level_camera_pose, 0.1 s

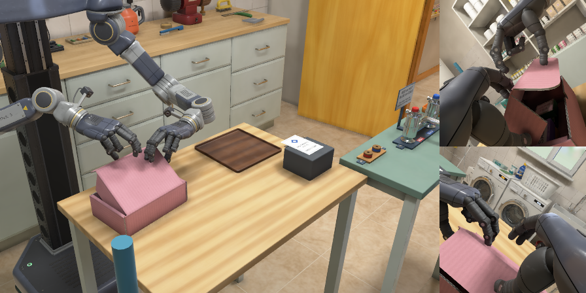R -247 578 1012, 45 89 -2, 82 -42 -39, 64, tips 15 7 124, 24 87 125, 6 86 125, -10 41 66, -21 39 59. L -171 626 1055, -35 72 -60, 36 69 62, 64, tips 15 -7 124, 24 -86 124, 6 -86 126, -10 -40 66, -21 -39 60. Base. Camera 741, 0 48 88, 100 -1 0
R438644503545589498582458461064t500500500i500500500m500500500r500500500l500500500 L457657514465572440536569562064t500500500i500500500m500500500r500500500l500500500 B500500500

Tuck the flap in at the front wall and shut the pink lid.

R438645503545589498582458461065 L462652515471577443539564566061t499499500i501502501
